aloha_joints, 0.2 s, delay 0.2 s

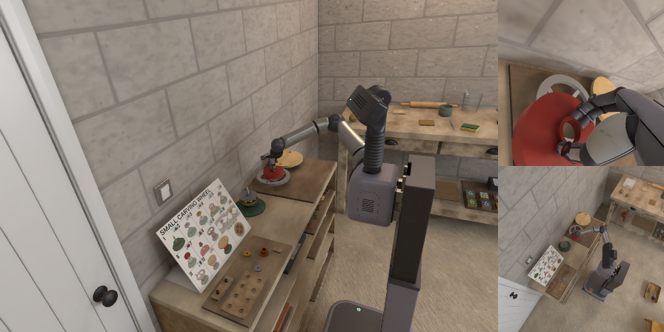R joints 127 41 45 93 -101 -75 99, 574 -249 181, 0 -1 -100, 63 -78 0, 28, tips 13 19 104, 20 59 105, 5 59 105, -9 36 47. Torso joints 783. Base. Camera -53 1057 976, 45 -76 -47, -88 -46 -11
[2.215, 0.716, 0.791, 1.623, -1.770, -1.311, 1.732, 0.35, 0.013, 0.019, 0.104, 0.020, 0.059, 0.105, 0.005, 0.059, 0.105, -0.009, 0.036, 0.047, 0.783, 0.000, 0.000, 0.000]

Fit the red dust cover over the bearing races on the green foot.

[2.076, 0.398, 0.929, 1.278, -1.659, -1.344, 1.646, 0.16, 0.016, 0.046, 0.095, 0.018, 0.045, 0.101, 0.005, 0.047, 0.100, -0.009, 0.036, 0.047, 0.784, 0.000, 0.000, 0.000]
